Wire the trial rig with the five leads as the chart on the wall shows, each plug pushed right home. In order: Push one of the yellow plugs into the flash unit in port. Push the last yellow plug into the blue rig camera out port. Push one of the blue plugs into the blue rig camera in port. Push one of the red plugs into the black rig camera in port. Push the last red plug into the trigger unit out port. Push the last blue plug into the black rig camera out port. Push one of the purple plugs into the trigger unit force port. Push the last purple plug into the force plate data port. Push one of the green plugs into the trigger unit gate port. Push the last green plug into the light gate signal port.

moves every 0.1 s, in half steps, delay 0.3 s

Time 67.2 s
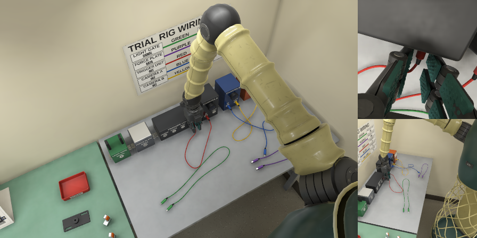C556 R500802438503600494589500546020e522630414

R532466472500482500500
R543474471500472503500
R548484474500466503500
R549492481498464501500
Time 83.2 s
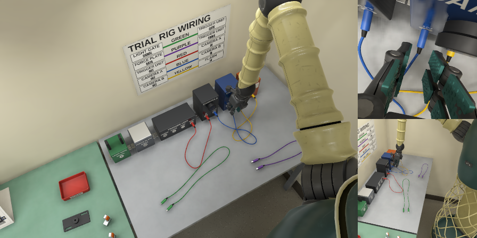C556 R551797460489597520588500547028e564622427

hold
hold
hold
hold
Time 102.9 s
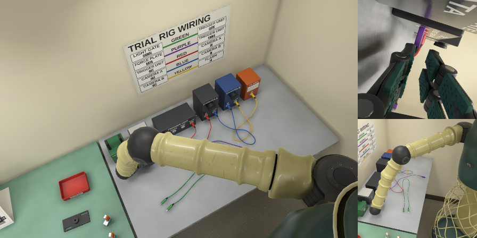C556 R462801411573518566511402514029e462681349

R545484489478472489500
R548490493477472490500
R549494491477474490500
R549498491478474489500
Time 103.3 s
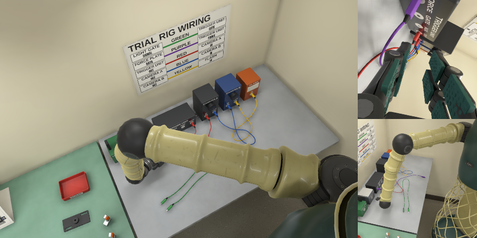C556 R472795408559525576499405532029e460664344

R549500491478472489500
R549498491478472492500e500470484
R551500490478474492500e500472484
R549500491478474489500
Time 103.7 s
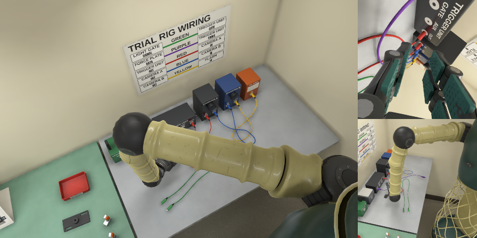C556 R483794406544534583483412545029e461655342

R551500493478472489500
R549500494478472492500
R549500491477472490500
R551500490478472489500
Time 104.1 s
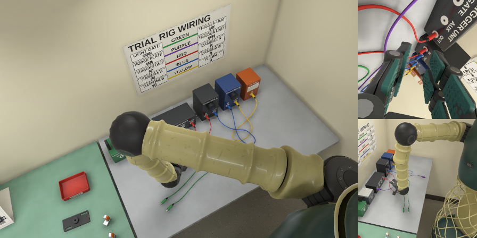C556 R494794404529546584466423554029e461650339

R551500490480472491500
R551502490477472490500
R549500491477474490500
R551500493478474489500e521488558
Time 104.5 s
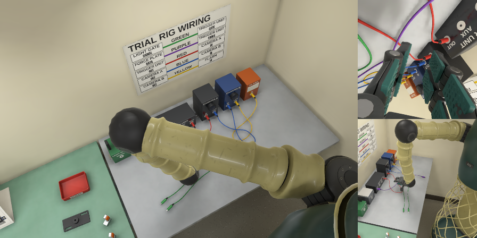C556 R505794402515558580449435556029e462647341

R549502491480472491500
R551502490478472492500
R551500490477472490500
R551500490477472490500e535492569
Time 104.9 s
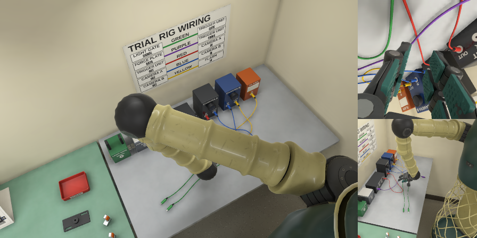C556 R516795400504570571432449553029e466644353

R551500490478472492500e537492573
R551500490477472490500e539492568
R551500490478472489500e540492566
R551500490480472491500
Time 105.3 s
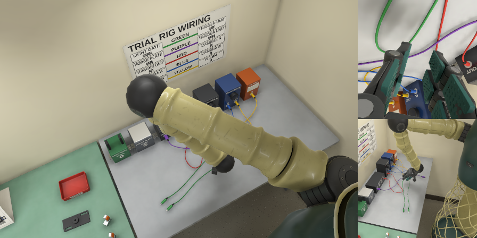C556 R528795398495581558418463544029e473643367

R551500490477472490500
R551500490477472490500
R552500492478472489500
R552500492478472489500e544490552
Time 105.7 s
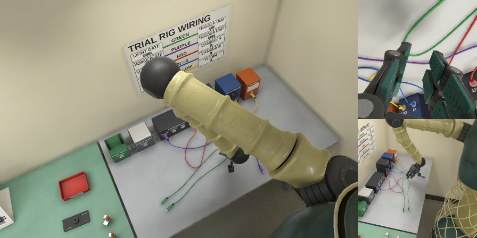C556 R538795396491589544409475532029e479641378

R551500490478472492500
R552500489478472492500
R552500489478472489500
R551500490478472489500
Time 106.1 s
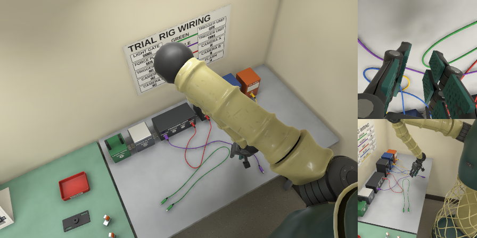C556 R550795394490597524402487512029e491639392

R550500489478472489500e544490539
R548504490478472489500
R547510491477474490500
R541514490478474489500
